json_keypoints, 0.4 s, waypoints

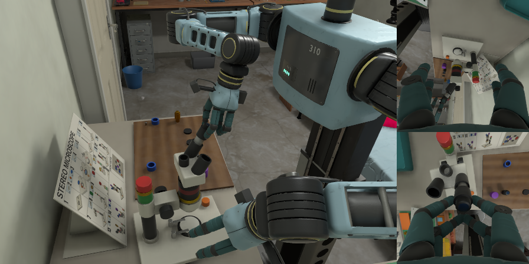R 357 -9 357, 26 0 -97, -21 -98 -6, 24, tips 19 -20 130, 19 20 131, -19 5 126, -19 -4 126. L 444 275 347, 6 -54 -84, 99 12 0, 112, tips 19 66 131, 19 -66 131, -19 -66 131, -19 66 131. Base. Camera 623 567 811, -29 -75 -59, -93 36 1
{"right": {"points": [325.8, -8.8, 472.4, 361.8, 12.6, 357.8, 352.7, -30.1, 355.3], "thumb": [18.6, -19.6, 130.0], "index": [18.6, 20.4, 131.3], "middle": [-18.6, 5.2, 125.7], "ring": [-18.6, -4.2, 125.7]}, "left": {"points": [436.3, 339.8, 447.4, 509.0, 282.2, 346.7, 378.2, 267.1, 347.1], "thumb": [18.6, 66.1, 131.0], "index": [18.6, -66.1, 131.1], "middle": [-18.6, -66.1, 131.1], "ring": [-18.6, 66.1, 131.0]}, "base": [0.0, 0.0, 0.000]}

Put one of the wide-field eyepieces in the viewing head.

{"right": {"points": [331.9, -9.1, 462.3, 366.6, 5.0, 347.4, 360.6, -23.1, 345.7], "thumb": [18.6, 12.8, 112.3], "index": [18.6, -26.6, 95.3], "middle": [-18.6, -25.2, 101.9], "ring": [-18.6, 25.2, 101.2]}, "left": {"points": [436.5, 339.5, 447.4, 509.1, 282.0, 346.7, 378.3, 266.8, 347.1]}, "base": [-0.2, -0.1, 0.000]}
